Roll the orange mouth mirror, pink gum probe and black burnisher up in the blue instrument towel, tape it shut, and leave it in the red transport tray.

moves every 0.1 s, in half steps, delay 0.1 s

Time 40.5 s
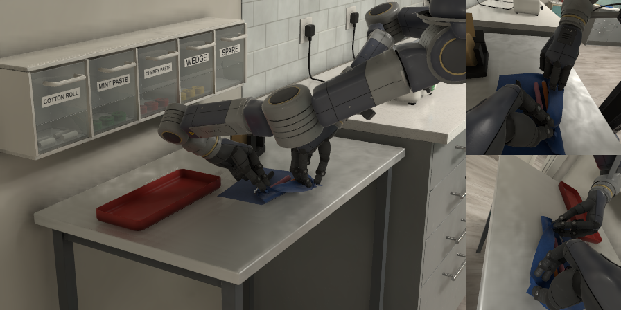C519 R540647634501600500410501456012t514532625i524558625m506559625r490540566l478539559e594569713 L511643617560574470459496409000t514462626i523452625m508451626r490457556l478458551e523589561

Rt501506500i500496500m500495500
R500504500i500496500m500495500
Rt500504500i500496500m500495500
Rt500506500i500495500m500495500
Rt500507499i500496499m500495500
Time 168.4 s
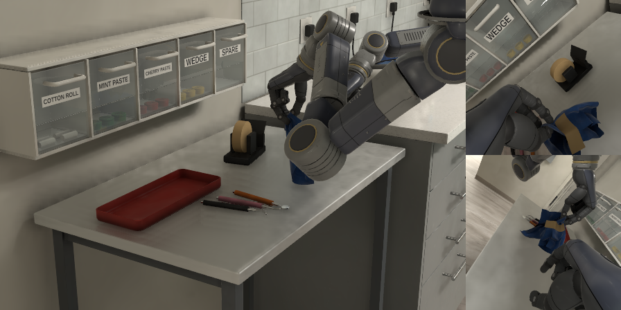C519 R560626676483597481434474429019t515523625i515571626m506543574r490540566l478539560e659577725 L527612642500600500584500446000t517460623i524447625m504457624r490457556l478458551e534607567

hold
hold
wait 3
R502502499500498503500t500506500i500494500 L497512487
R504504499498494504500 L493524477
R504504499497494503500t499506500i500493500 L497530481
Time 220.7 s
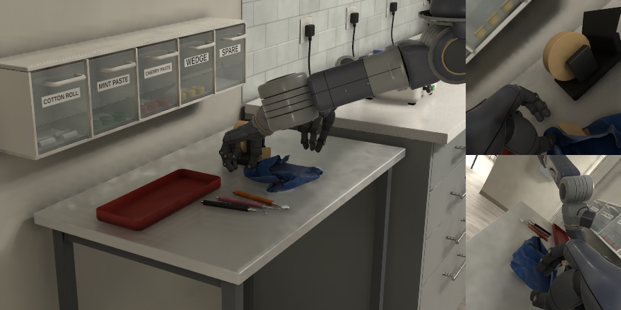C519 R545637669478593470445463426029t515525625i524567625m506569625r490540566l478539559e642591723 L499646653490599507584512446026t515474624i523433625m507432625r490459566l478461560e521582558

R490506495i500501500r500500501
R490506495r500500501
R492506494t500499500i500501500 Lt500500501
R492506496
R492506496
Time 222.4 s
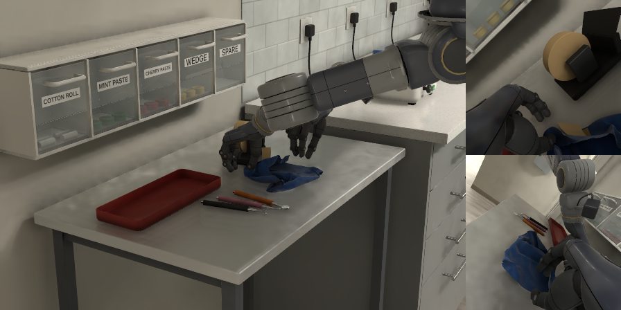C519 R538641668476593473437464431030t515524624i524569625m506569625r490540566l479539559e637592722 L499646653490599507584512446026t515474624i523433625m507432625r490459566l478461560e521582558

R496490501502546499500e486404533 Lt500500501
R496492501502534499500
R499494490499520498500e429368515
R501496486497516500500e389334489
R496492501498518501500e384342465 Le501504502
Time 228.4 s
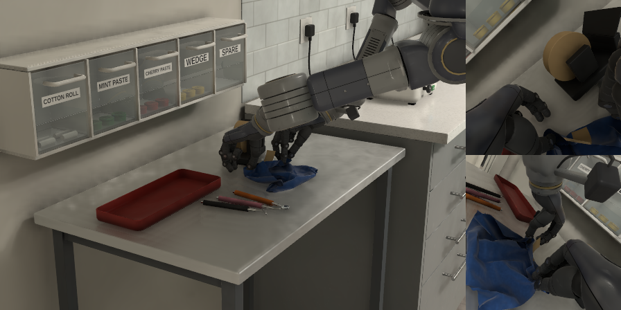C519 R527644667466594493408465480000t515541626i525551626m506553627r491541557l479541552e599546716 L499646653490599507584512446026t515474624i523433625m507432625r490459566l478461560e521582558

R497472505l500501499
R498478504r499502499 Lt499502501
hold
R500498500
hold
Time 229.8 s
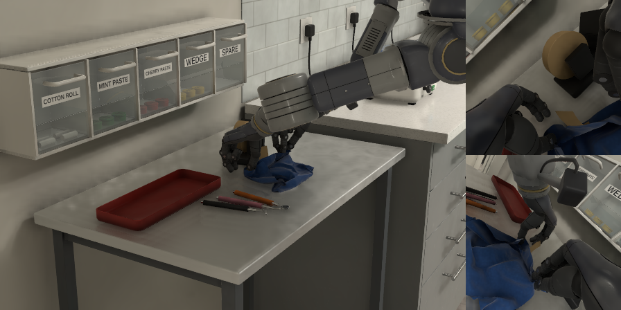C519 R527640670469595493408468480000t515541626i525551626m506553627r490543556l478542551e601540715 L499646652490599508580513441026t516474624i523433625m507432625r490459566l478461560e521581555

R505500506502500493500 L498500476500530500500
R505500506500500494500 L498502473499532498500t497502501e497464469
R508500506502500496500 L499502474499536498500e495452473
R508500509502500496500 L496502474498538501500t496502500e494444481
R506500508500500494500 L498502476498538501500t495503500
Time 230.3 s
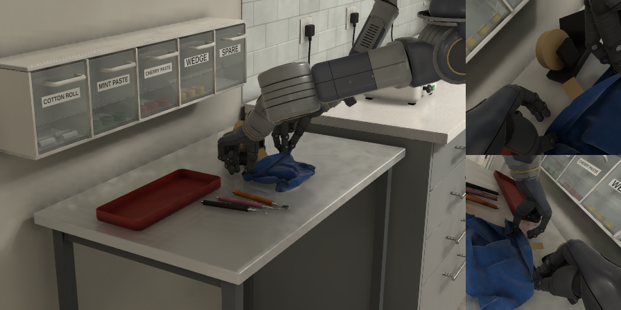C519 R528640671474596494406473479000t515541626i525551626m506553627r490543556l478542551e600537714 L499646647494599510559512420026t517473625i523433625m507432625r490459566l478461560e520573546

R505500506502502496500 L499502477500534500500
Re495494494 L499502480500528500500t495505500e495444510
Re497498497 L499502483500524500500e498462510
L496500485498522501500
L497500487500526503500t497506501
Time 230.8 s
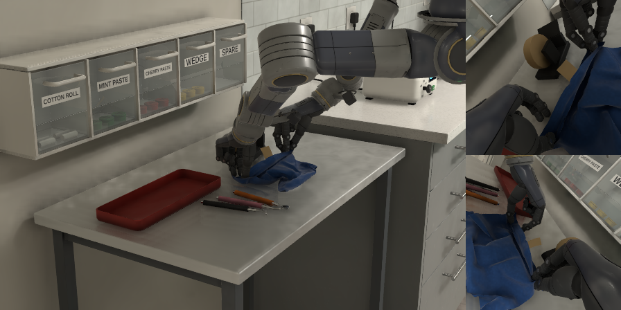C519 R529640673476597495405476480000t515541626i525551626m506553627r490543556l478542551e600535713 L499646642497599511533512406025t515472624i523433625m507432625r490459566l478461560e519558545

L502500487500530500500
L502500487500532500500
L502500487500532500500t499504501
L502502490502528499500
L503502495502524499500t500503501
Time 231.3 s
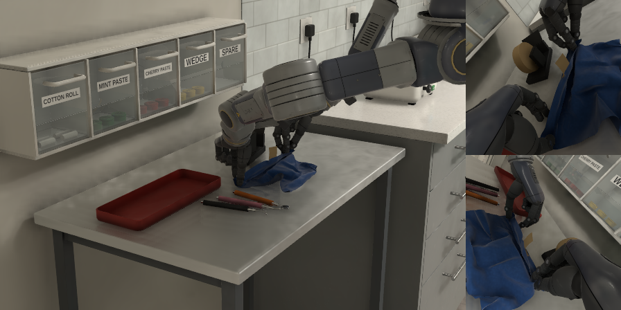C519 R529640672476597495405476480000t515541626i525551626m506553627r490543556l478542551e600535713 L499646639499599511507512401027t513475624i523433625m507432625r490459566l478461560e522573537

L502502496500514500500
Lt500504501
hold
hold
L500502497496494501500t501495500i500505500m499505500
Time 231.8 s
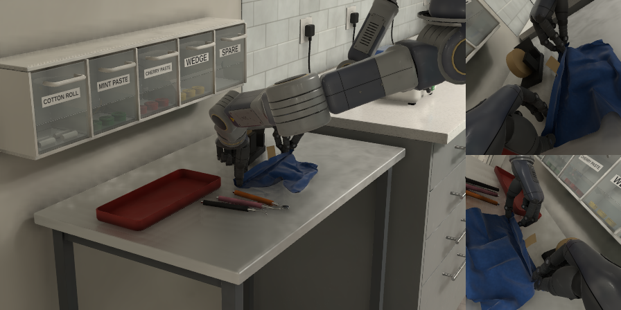C519 R529640672476597495405476480000t515541626i525551626m506553627r490543556l478542551e600535713 L499646638501599512496512401026t514473625i523433625m507432625r490459566l478461560e523577537

L499502496492488499500e492474506
L500502494493484498500t500495500i500506500m500505500
L503500497494484500500t500496500i500506500m500505500
L503500497496484501500t500496500i500506500m500505500e492468509
L502500499497486500500t500496500i500506500m500505500
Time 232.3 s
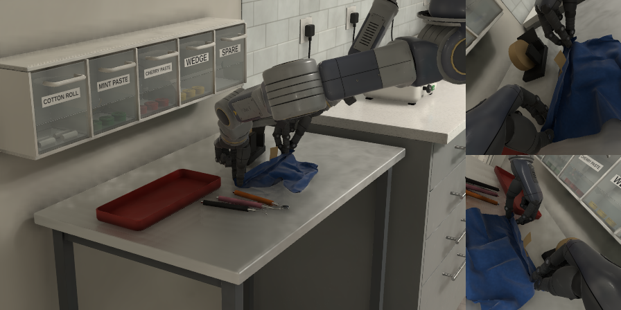C519 R529640672476597495405476480000t515541626i525551626m506553627r490543556l478542551e600535713 L499646637500600506508506401011t515466624i524440626m506439625r490459566l478461560e522571538

L502500499497488500500t500496500i500506500m500505500
L503500497498490501500t500496500i500506500m500505500
L503498497500492500500t500496500i500506499m500505500
L503498497500492500500t500496500i500507499m500505500
L503498497500492500500t500495500m500506500
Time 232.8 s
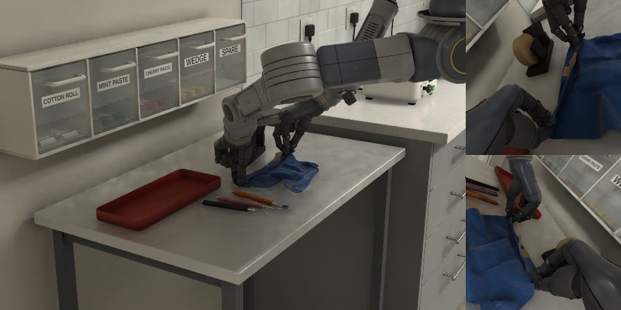C519 R529640672476597495405476480000t515541626i525551626m506553627r490543556l478542551e600535713 L499647636500600505518505402000t515460624i524449626m506447626r490459566l478461560e521565539

L504500499500494500500t500494500m500506500e496482508
L503500500m500505499e496490511
Lt500493498i498504499m500504498e498502507
Lt501488496i497506498m499507496r500500498l501500498
Lt501482494i497509497m499510495r500500497
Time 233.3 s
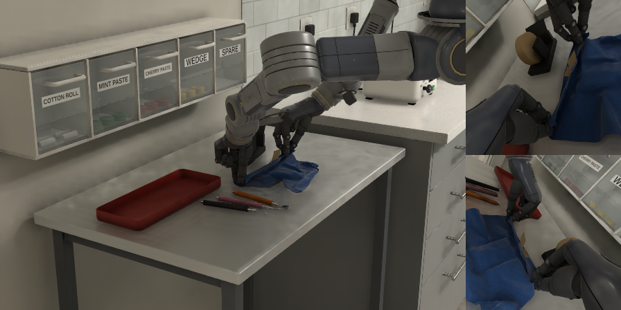C519 R529640672476597495405476480000t515541626i525551626m506553627r490543556l478542551e600535713 L499646636499600505522505403000t515460626i525450626m507449627r490459566l478461560e520561540

Ll501500497
Lr500500497
Lr500500497l501500497
hold
L503500500r500500497l500500498
L504490499l500500498
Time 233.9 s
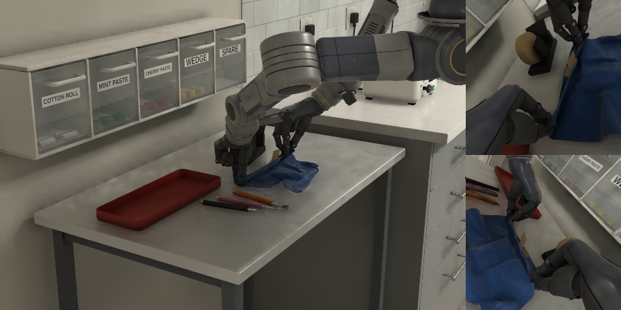C519 R529640672476597495405476480000t515541626i525551626m506553627r490543556l478542551e600535713 L499646636499600505522505403000t516460626i525450626m508450627r490460561l479461555e520561540

L506480498r500499497l500500498
L509468495l500499498
L510462494r500499498
L507474496r500499499l500499499
Lr500499499l500499499
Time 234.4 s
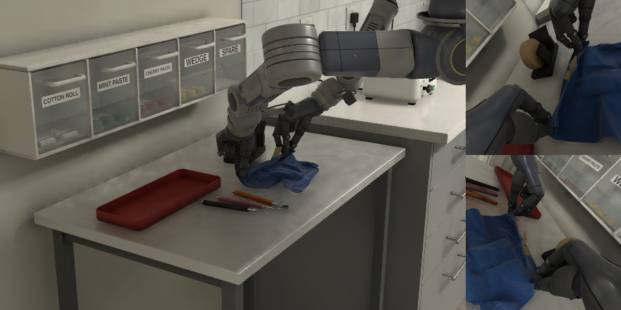C519 R529640672476597495405476480000t515541626i525551626m506553627r490543556l478542551e600535713 L500640635499600505522505402000t516459626i525450626m508450627r490459557l479460552e521557539

hold
Lr499499499l500499499
L502498499r499499499
hold
hold
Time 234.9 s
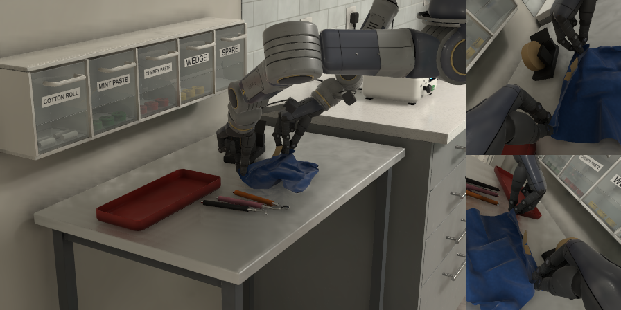C519 R529640672476597495405476480000t515541626i525551626m506553627r490543556l478542551e600535713 L500639635499600505522505402000t516459626i525450626m508450627r490458556l478458551e521556538

hold
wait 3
R500500500500502497500t502516495i497494498m499494496
R499500498499504496500t501505498i499502500m500502498r500500503l501499503
R497498497502506496500t501490499i500512500m500511499r500498508l501498507
R499498498502506496500t501484498i500516500m500515499r500498506l501498505
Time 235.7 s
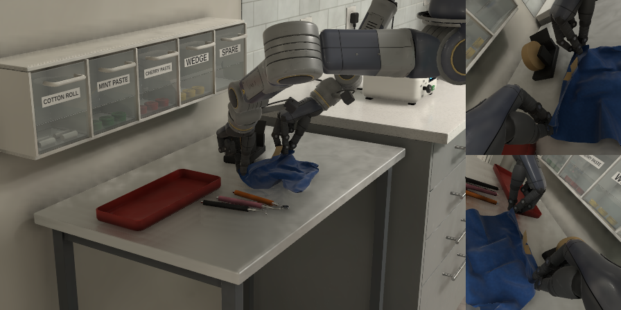C519 R528640672479598495404478482000t514541626i524552626m506555626r490542558l479541552e599534711 L500639635499600505522505402000t516459626i525450626m508450627r490457556l478458551e521556538

R499500498499504496500t501482498i500517499m500513500r500499503
R498502501499504496500t500490499i499509499m500506500r500500502l500500502
Rl500500502
Rr500500502
Rr500500502l500500501
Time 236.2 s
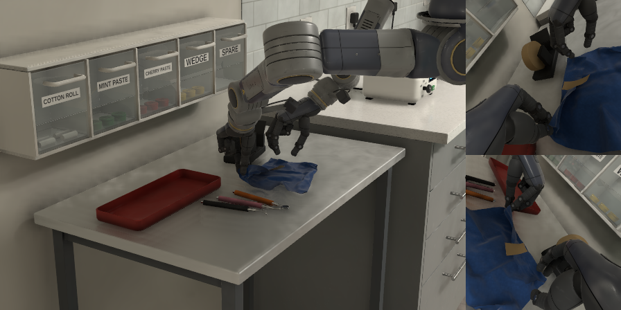C519 R528641672482598496403481485029t515525624i523569625m506568625r490541564l478540558e595531707 L500639635499600505522505402000t516459626i525450626m508450627r490457556l478458551e521556538

hold
Rr500499501l500499501
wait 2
Rl501500500
R502498499503490500500 L501494502499500498500
R502496496506472500500 L500484506496500495500
R505494496508460501500 L498476510494500492500
R506494498510458502500 L496474511495500491500
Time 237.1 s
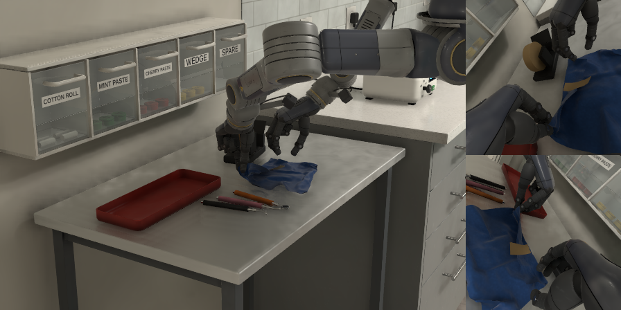C519 R528640672482598497406482471029t515525624i523569625m506568625r490540566l479539559e598533710 L500637636502600503522503402000t516459626i525450626m509450627r490457556l478458551e521556539

R505494496510456502500 L498476510495500491500
R503494495510456502500 L498476507494500490500e494492524
R502494496511458501500 L496476508494500490500
R503494497511458501500 L498476510495500491500
R503496497507466502500 L500482506495500494500
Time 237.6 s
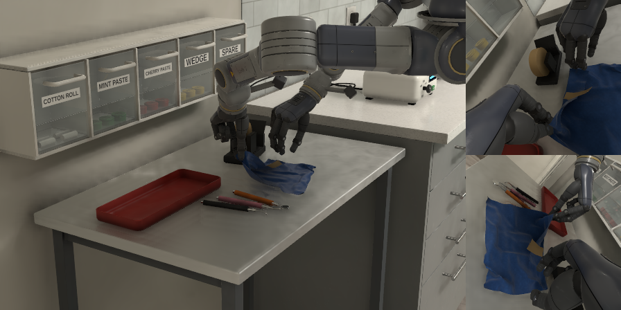C519 R528639671482598500426486434029t515525624i523569625m506568625r490540566l479539559e609546721 L499631638511599497522495402000t516459626i525450626m509450627r490457556l478458551e520554543

R503498497503484500500 L500490503
R503498497
hold
hold
hold
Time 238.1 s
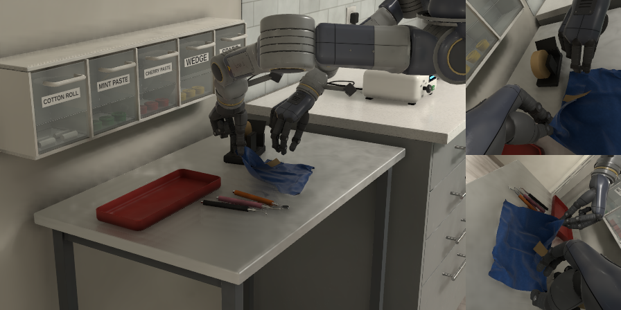C519 R528639671481598500434487426029t515525624i523569625m506568625r490540566l479539559e612552724 L499629639513599496522493403000t516459626i525450626m509450627r490457556l478458551e519554545

hold
R503498497
hold
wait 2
R502500499e501514502
Re511534507 L502498499
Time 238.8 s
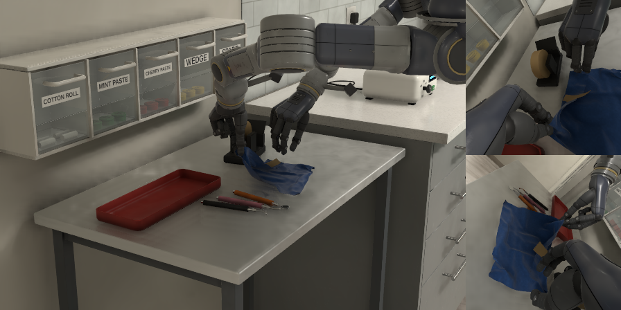C519 R528639671481598500434487426029t515525624i523569625m506568625r490540566l479539559e612552724 L499629639513599496522493403000t516459626i525450626m509450627r490457556l478458551e519554545

Re520550512
Re523556509
Re521556506
Re524564503
Re523568499
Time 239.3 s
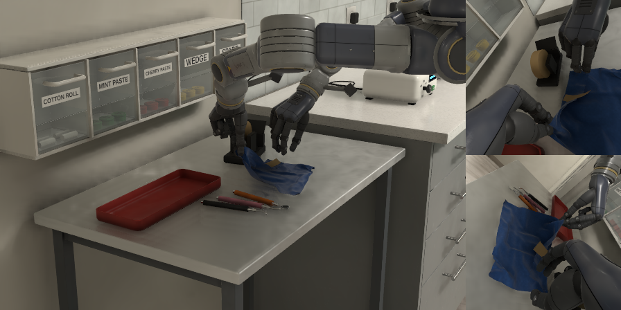C519 R529639671481598500434487426029t515525624i523569625m506568625r490540566l479539559e617564726 L499629639513599496521493403000t516459626i525450626m509450627r490457556l478458551e519554545

Re520572493
R500500494497510503500e520558493 L503498500
R498498488489530509500 L503494500
R496496483485540513500 L503490500
R499498480485540513500 L503490500
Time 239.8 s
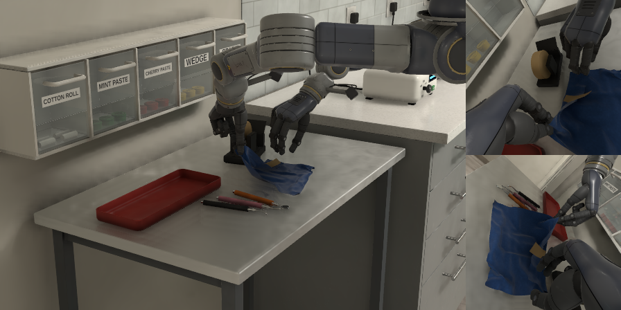C519 R528639669477597498425481437029t515525624i523569625m506568625r490540566l479539559e624578725 L499629639513599496522493403000t516459626i525450626m509450627r490457556l478458551e519553545

R498500479485542513500 L501490502
R496500477483544514500 L503490503
R494500481485544516500 L503490503
R494500484490546516500 L503490503
R496502483493548516500 L501490502
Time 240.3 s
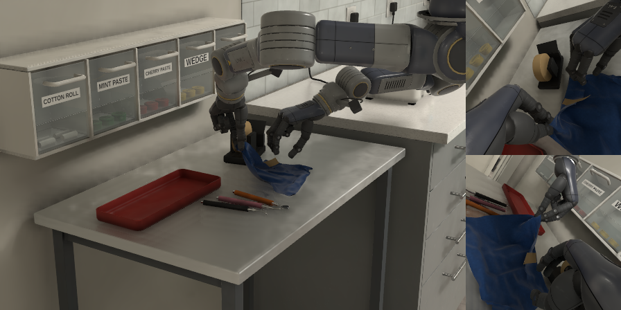C519 R526639664463593495410463475029t515525624i523569625m506568625r490540566l479539559e634603716 L499626640513599496521493403000t516459626i525450626m509450627r490457556l478458551e519552545

R496504483496548517500e531610364 L501490502
R494506481497546518500 L501490502
R494506481500546518500 L501492502
R497506484500540516500 L503492500
R501504492501522507500
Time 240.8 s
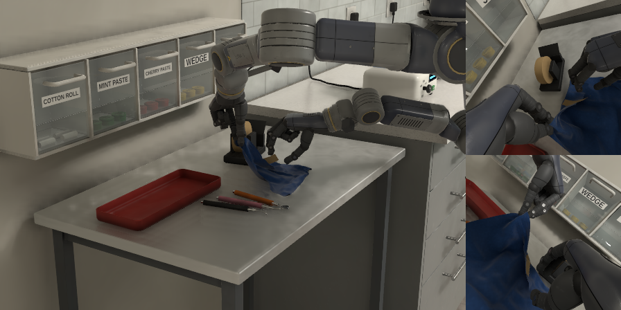C519 R523640659450586510416449517029t515525624i523569625m506568625r490540566l479539559e643631677 L499624641513599496522493403000t516459626i525450626m509450627r490457556l478458551e519551546

hold
R503500500
hold
hold
hold
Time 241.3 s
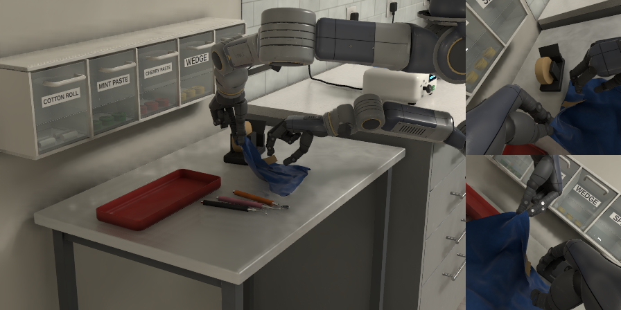C519 R523640659449585514418447522029t515525624i523569625m506568625r490540566l479539559e644634666 L499624641513599496522493403000t516459626i525450626m509450627r490457556l478458551e519551546

R504498499 L504498499
hold
hold
L505486506503500503500
L508476512505500506500
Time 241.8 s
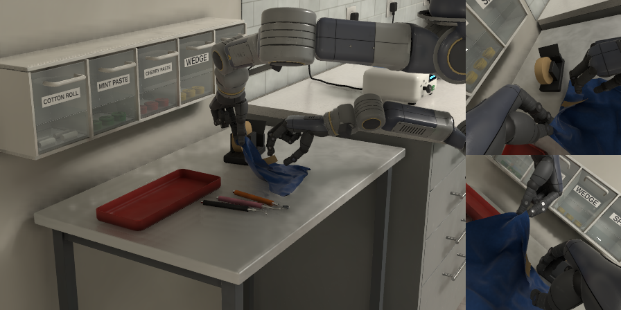C519 R523640659449585514418447521029t515525624i523569625m506568625r490540566l479539559e644634666 L499623641513599496522493403000t516459626i525450626m509450627r490457556l478458551e519551546

L509472514504500507500
L509470514504500507500e502478506
L509470514506502508500e504476502
L508474512505502506500e504480499
L505484506503500503500e501494502
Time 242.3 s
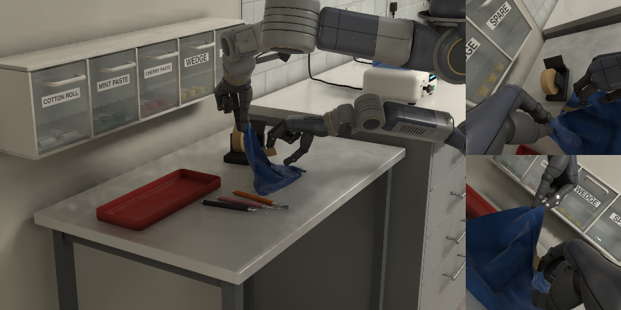C519 R523640659449585514418447521029t515525624i523569625m506568625r490540566l479539559e644634666 L501616645506600501521499402000t516459626i525450626m509450627r490457556l478458551e520546546

hold
hold
hold
hold
hold
hold
hold
hold
hold
hold
hold
L503498500
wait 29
R504502502495518512500
